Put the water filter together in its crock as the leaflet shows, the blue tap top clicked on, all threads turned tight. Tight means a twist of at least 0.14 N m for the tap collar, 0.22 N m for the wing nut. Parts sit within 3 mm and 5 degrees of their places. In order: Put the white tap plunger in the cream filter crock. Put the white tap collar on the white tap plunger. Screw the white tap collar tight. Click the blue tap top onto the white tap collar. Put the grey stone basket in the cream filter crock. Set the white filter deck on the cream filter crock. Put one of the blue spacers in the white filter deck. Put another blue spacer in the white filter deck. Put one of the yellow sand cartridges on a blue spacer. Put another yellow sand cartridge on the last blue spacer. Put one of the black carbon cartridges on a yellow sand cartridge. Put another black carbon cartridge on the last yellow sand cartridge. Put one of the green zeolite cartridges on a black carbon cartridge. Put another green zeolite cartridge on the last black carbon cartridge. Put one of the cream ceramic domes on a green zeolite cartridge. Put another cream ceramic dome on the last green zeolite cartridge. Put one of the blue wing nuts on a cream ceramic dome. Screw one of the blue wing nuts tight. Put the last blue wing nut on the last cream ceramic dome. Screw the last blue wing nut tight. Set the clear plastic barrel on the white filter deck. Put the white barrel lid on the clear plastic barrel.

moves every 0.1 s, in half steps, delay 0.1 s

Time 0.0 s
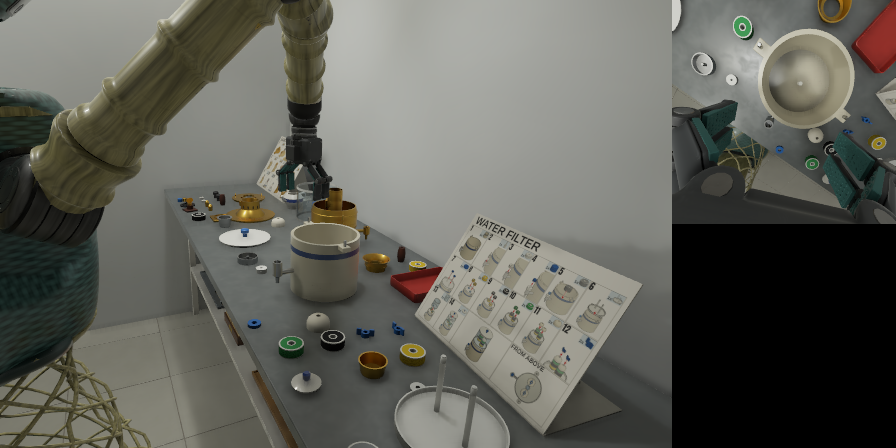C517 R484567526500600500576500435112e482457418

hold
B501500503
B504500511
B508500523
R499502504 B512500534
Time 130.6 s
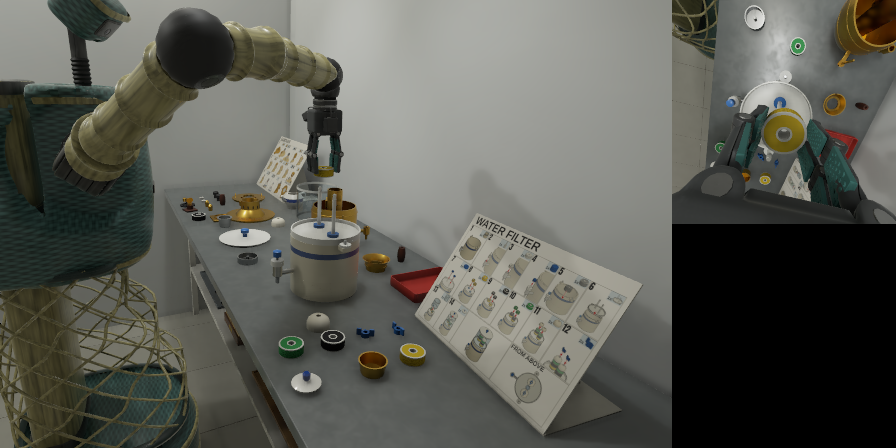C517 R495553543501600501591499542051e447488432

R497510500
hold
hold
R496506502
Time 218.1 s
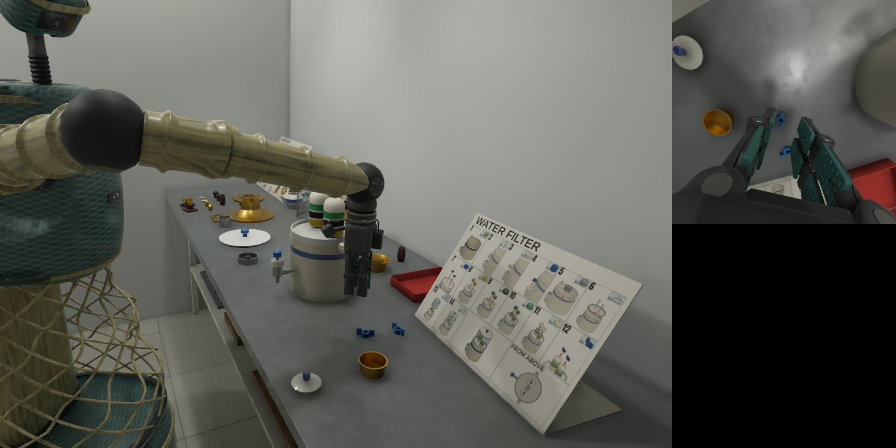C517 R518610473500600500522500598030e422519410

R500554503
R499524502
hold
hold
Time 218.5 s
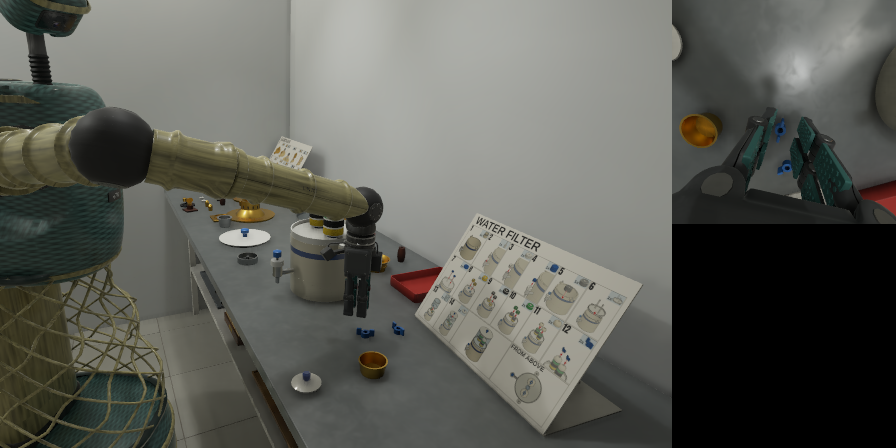C517 R518617473500600500521500598030e423522410

R499500502
hold
R499500502
hold
hold
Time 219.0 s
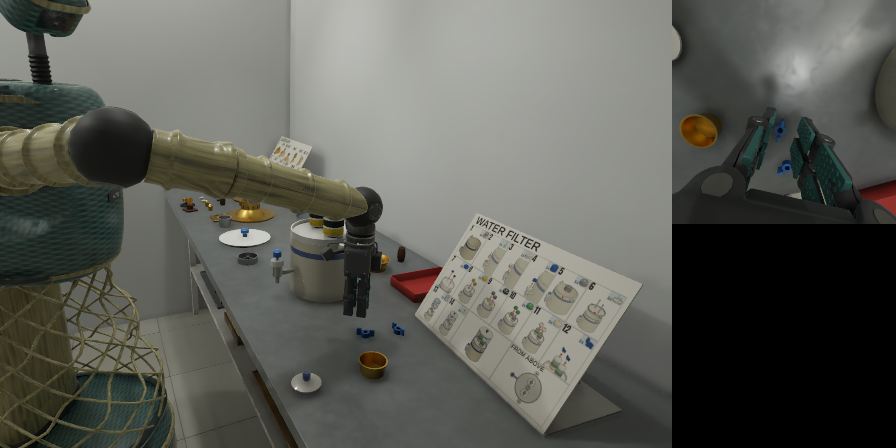C517 R518617473500600500521500598030e423522410

R515504497
R529512496
R529526496
R521538497e514530512
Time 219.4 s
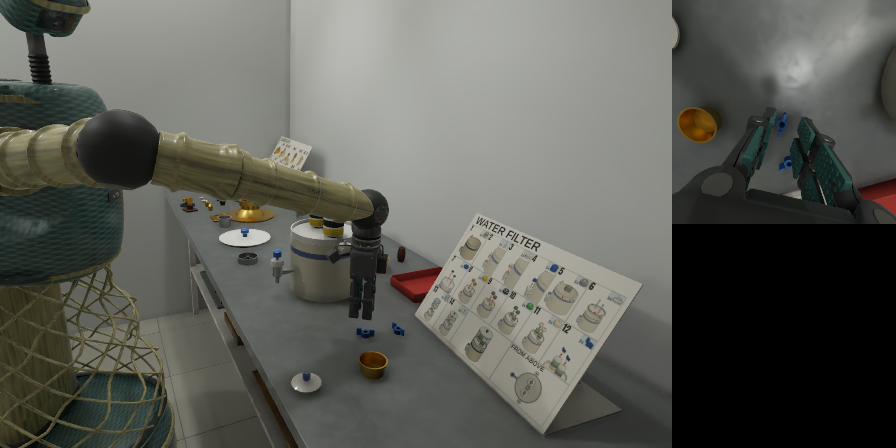C517 R523621472499600500521500598030e425524413

R510542498
R503544500
R500540500
R500532500
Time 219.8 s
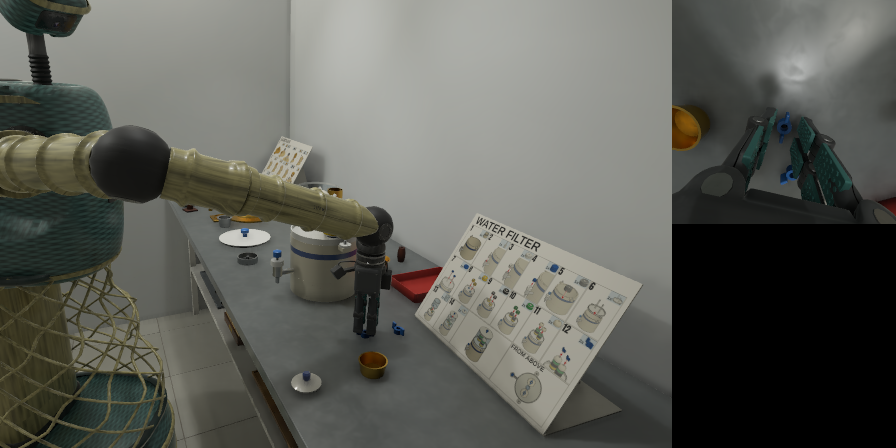C517 R524629472500600500521500598030e427530415

R500518500
hold
R499498502
R499498502500500500470
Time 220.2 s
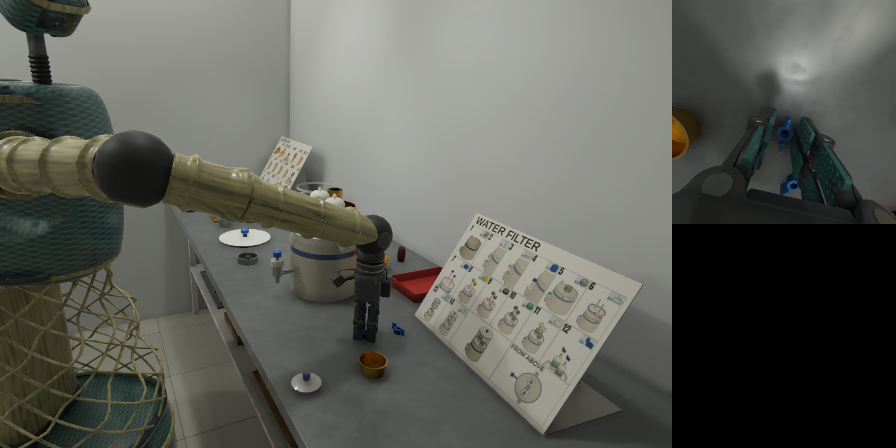C517 R524632472500600500521500598030e428531415

hold
hold
hold
hold
hold
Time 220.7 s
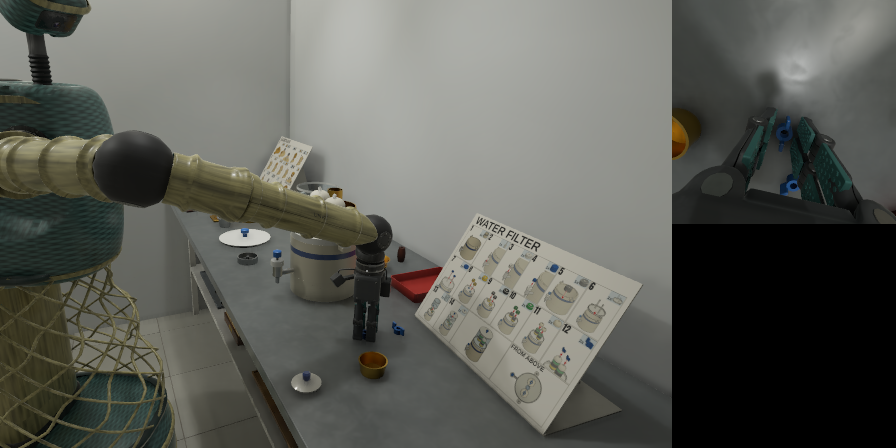C517 R524632472500600500521500598018e428531415

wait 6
R500498500
hold
hold
R500498500
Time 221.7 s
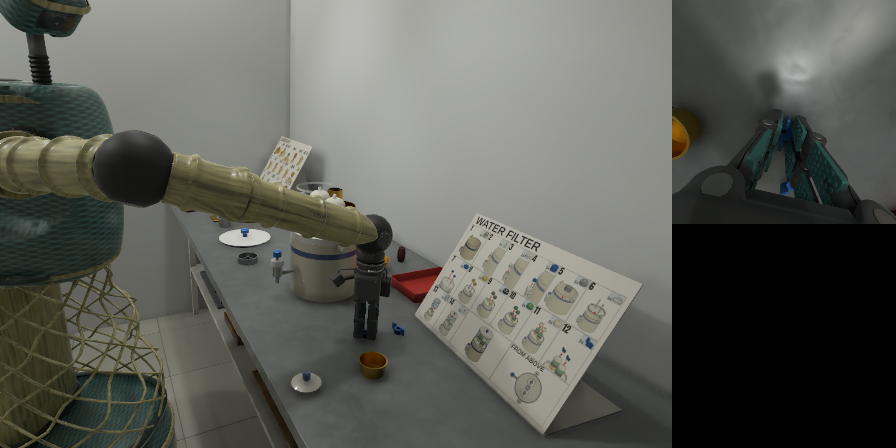C517 R524632472500600500521500598015e427531415

hold
R499494502
R499474502
R499448502e492478494
R499418502e488468490
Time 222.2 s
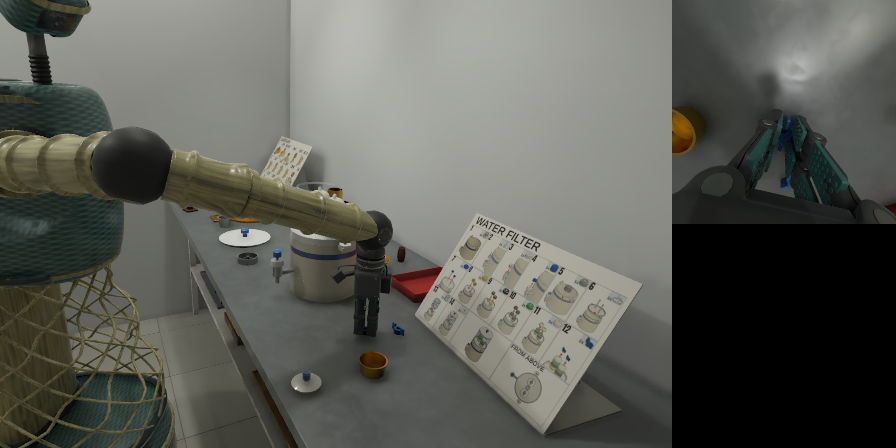C517 R524626472500600500521500598015e427528414

R497398503e485454493
R498386509e484444497
R494388513e487450500
R491390521e489450504
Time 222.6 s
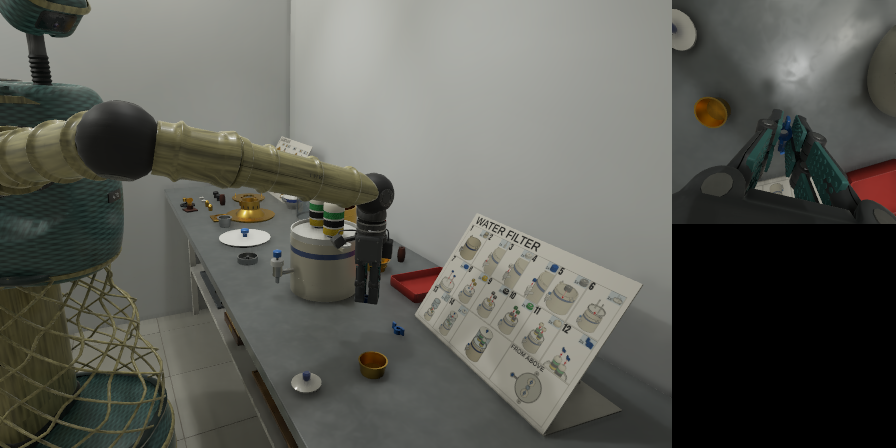C517 R523603473500600500521500598015e423517413

R487392528e491450508
R485394537e493452512
R483396546e493448518
R478404555e495450522
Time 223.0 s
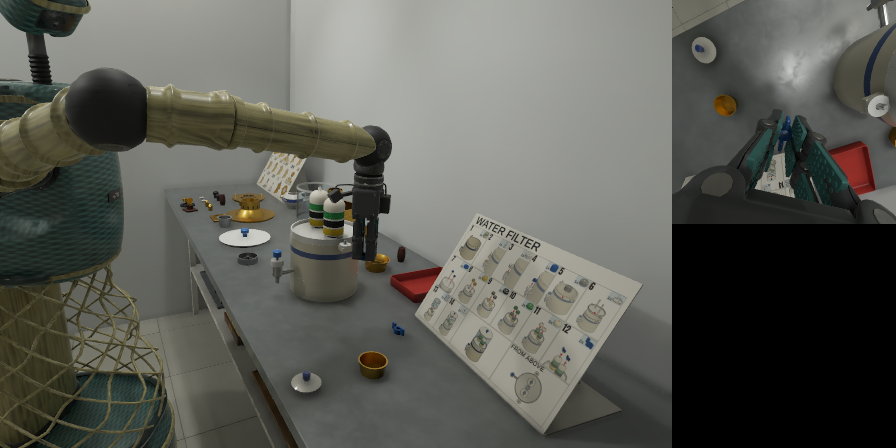C517 R520581480500600500521500598015e421506415

R473408561e496454523
R471418569e499460526
R467426577
R465438583
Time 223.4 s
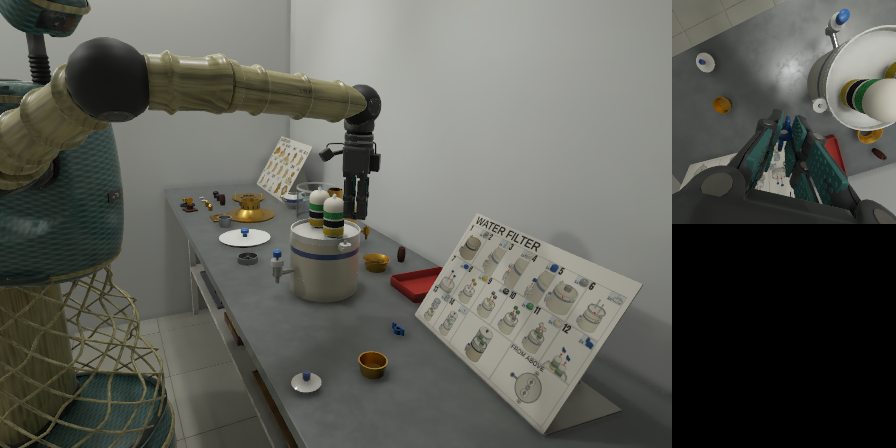C517 R514562495500600500521500598015e420497420

R461448590e506464539
R460456594e508470540
R458468598e511472546
R458478600e513476547
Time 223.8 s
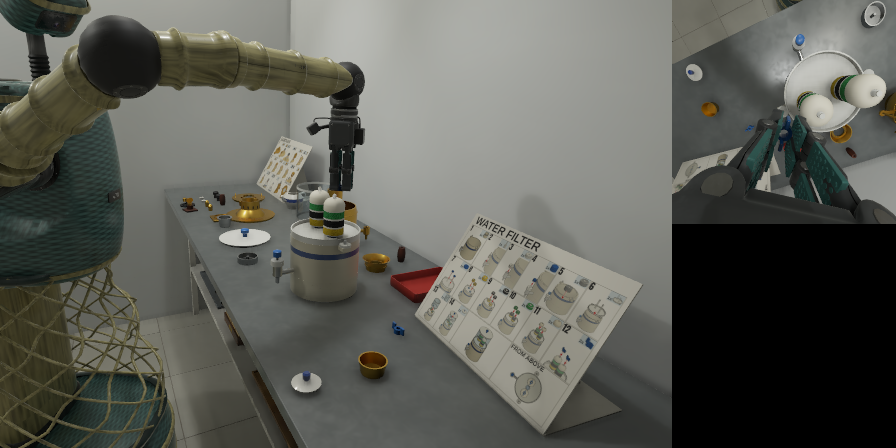C517 R506553515500600500521500598015e422489429

R455488603e516480550
R455504603500498500500e517486551
R460516594e517490551
R470524571e516500537
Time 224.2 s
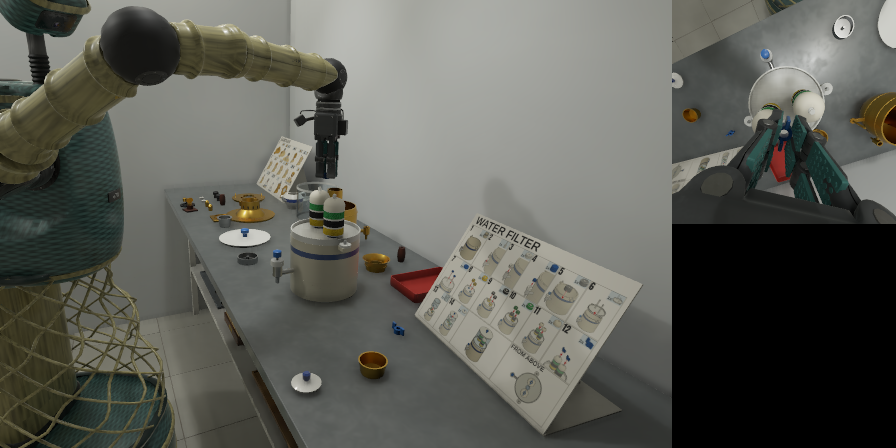C517 R496553537500600499520501598015e425486441

R481526541
R492518516
R497508503
R500500500
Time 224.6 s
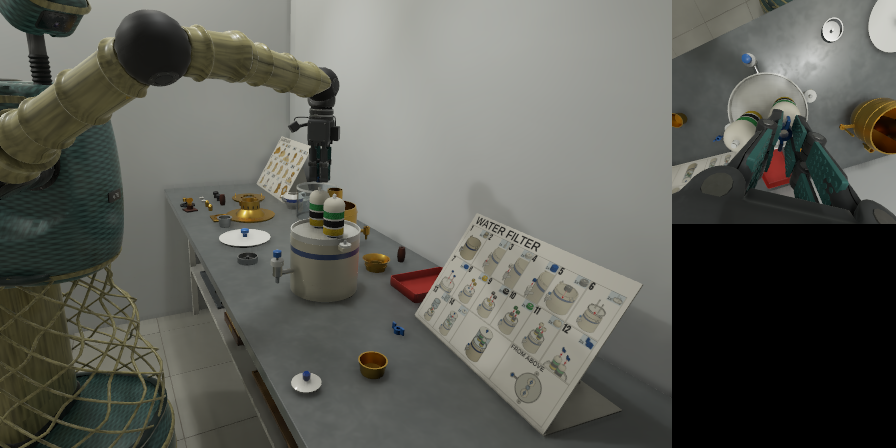C517 R494557542500600500520500598015e427486443

hold
hold
R502508501
R500516503
R500518503
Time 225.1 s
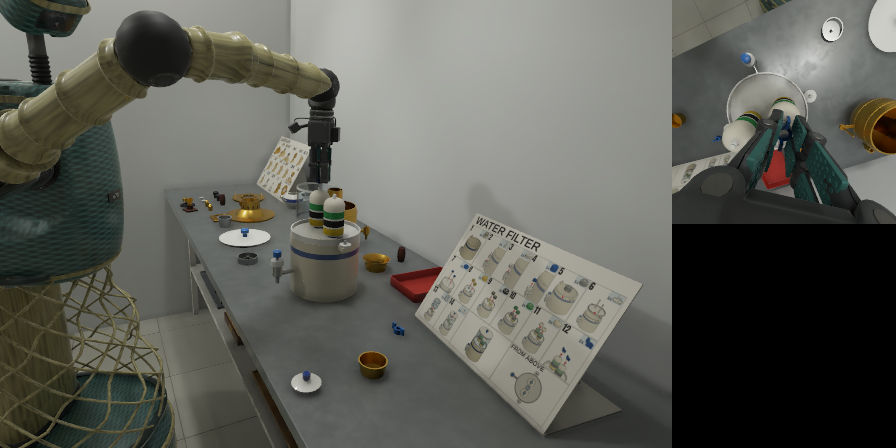C517 R494559542500600500520500598015e427487444

R502516501
R500514500
R500512500
R499508502
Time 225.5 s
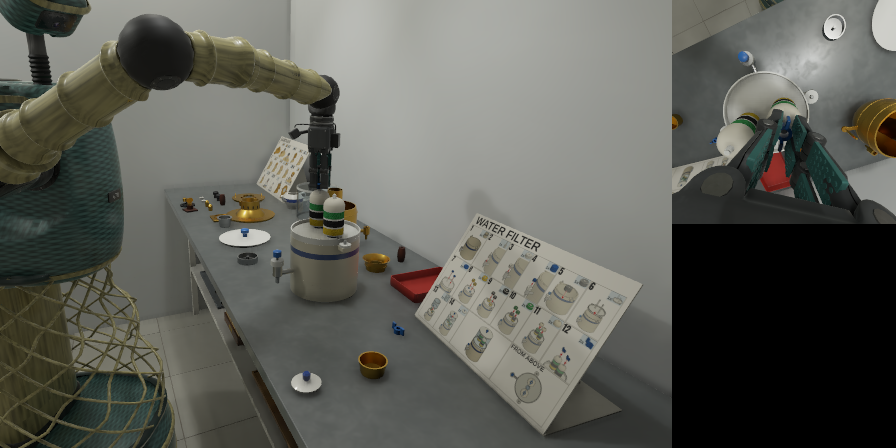C517 R494562542500600500520500598015e428488444

hold
hold
R500506500500516500500
R500506500500536500500e499494504
R500506500500566500500
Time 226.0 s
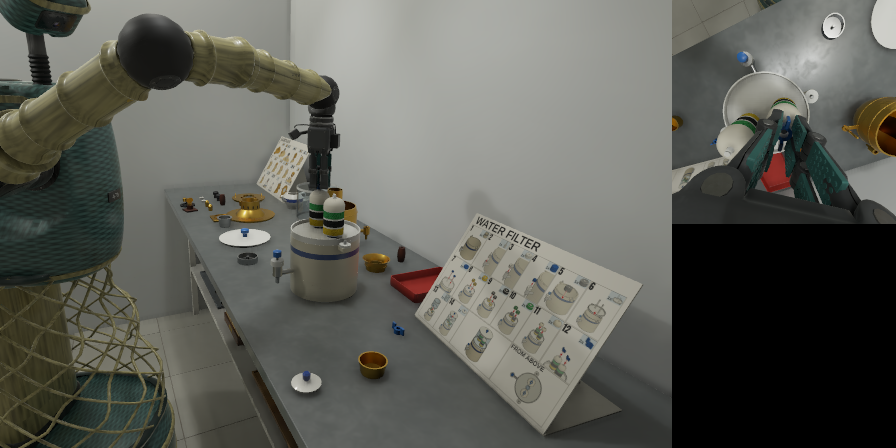C517 R494562542500600500528500596015e427487444

R499506502500592500500e490472515
R499506502500606500500
R499506502500608500500e485462524
R499506502499608502500
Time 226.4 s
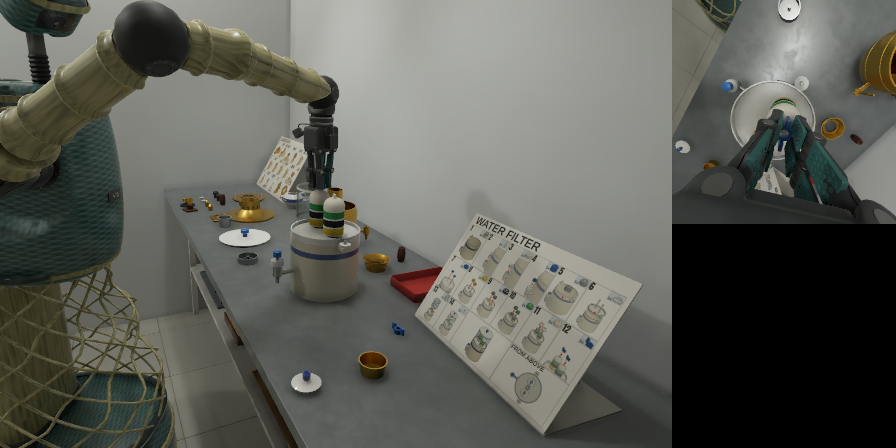C517 R494562542500600500582500557015e424479448

R499506502499608502500e484462528
R499506502500608500500
R500506503500608500500e483460533
R500506503499608502500
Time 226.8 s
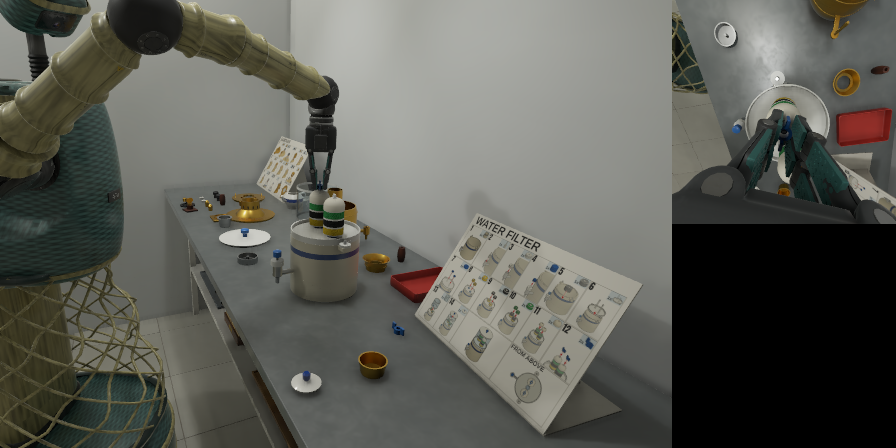C517 R494562542500600500596499471015e420470454

R500506503500608500500
R499506502500608500500e477458543
R497506503500608500500
R497506503500610500500e476462550
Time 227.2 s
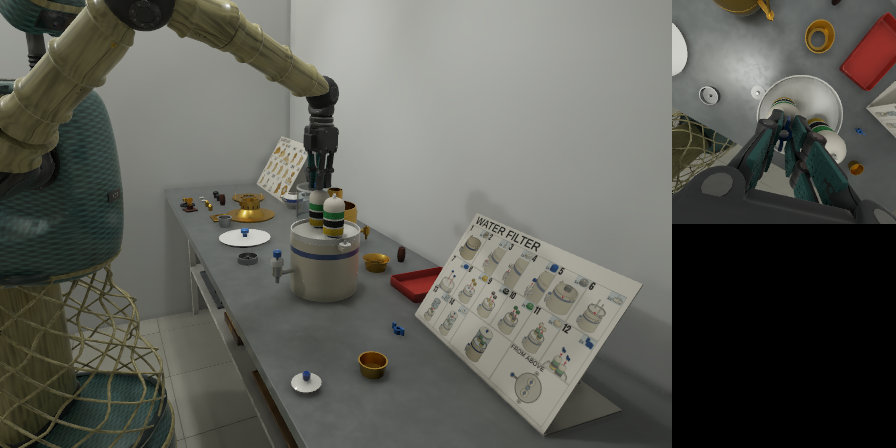C517 R494561542500600500554500416015e415461463

R499508504499608502500
R499508504502608501500
R499508504500608500500e473462564
R499508504499608502500e475468565
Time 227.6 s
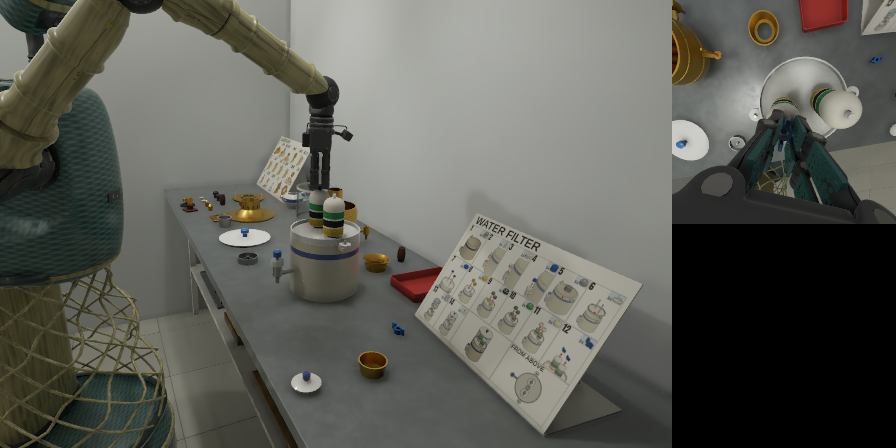C517 R494561542500600500477500403015e409452475

R499508504499608502500e472470571
R499508504499608502500e472472578
R499508504500608500500e470476579
R499510504500608500500e472480581
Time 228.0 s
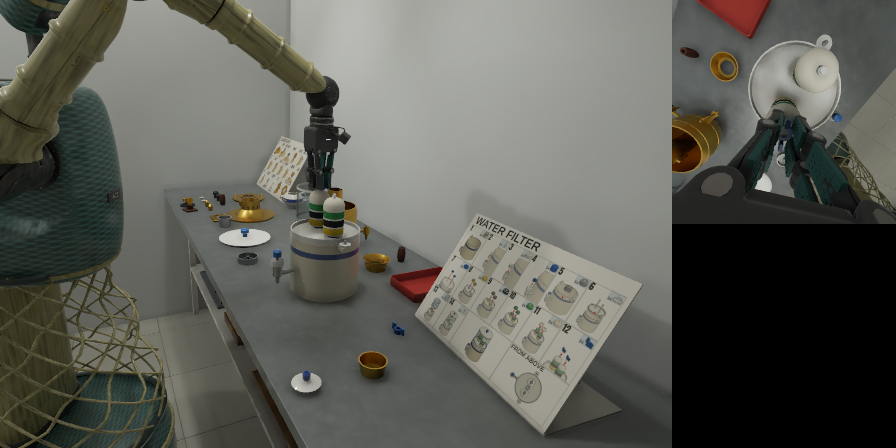C517 R494561542500600500414500449015e402446490

R499510504499606502500e473486582
R499510504499596502500e477490577
R499510504499580502500e482496566
R499510504499546502500
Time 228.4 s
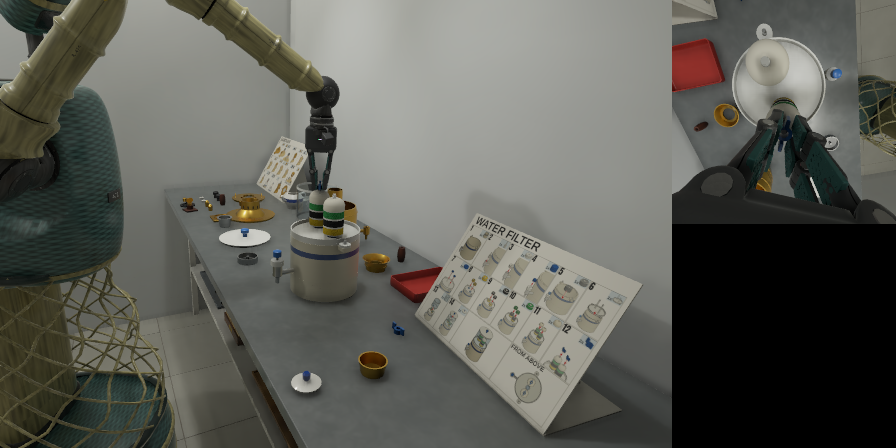C517 R494561542500600500402500519015e397443505

R499510504500518500500
R499510504500504500500
hold
R499510504500500500535
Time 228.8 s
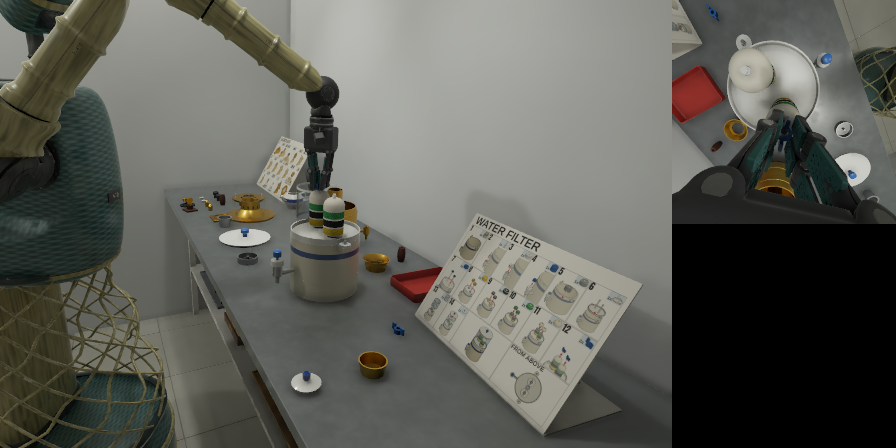C517 R494561542500600500406500533015e396443507

hold
hold
hold
R498498499500498500500
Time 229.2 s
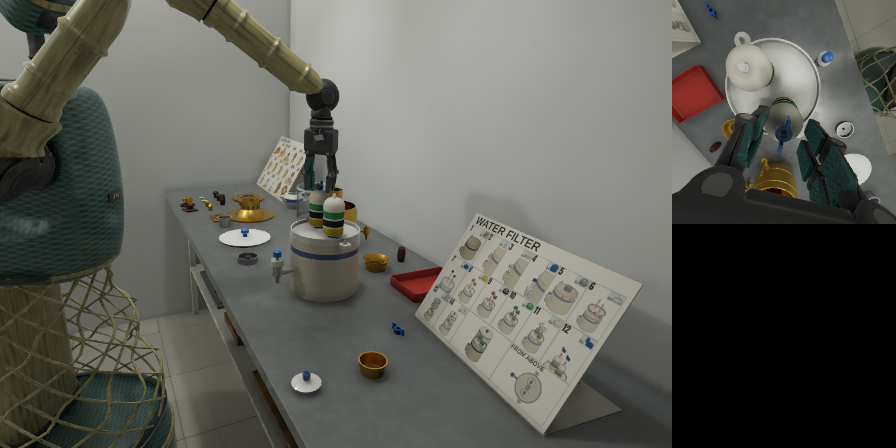C517 R494562543500600500406500533050e397444507

R500498500500484500500
R499498502500466500500
R500498500500438500500
R500498500500412500500e527510427
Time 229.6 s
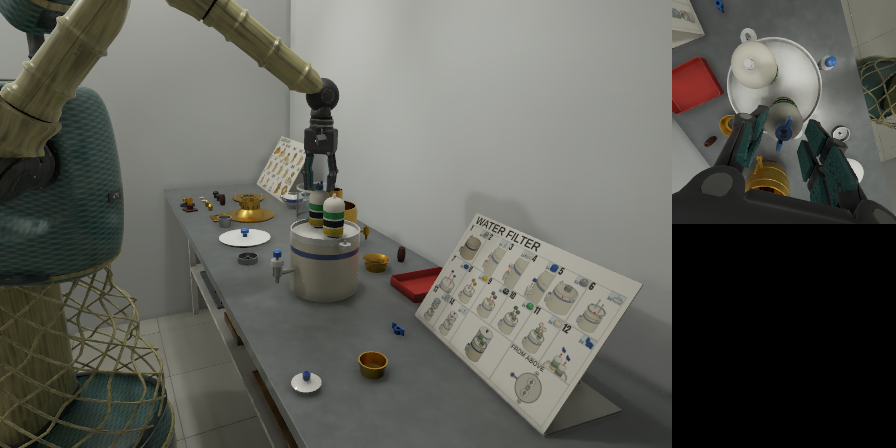C517 R494562543500600500401500515050e398444502

R501498498500398500500
R501500498502396501500
R499500502502396501500e530526423
R499500502500396500500
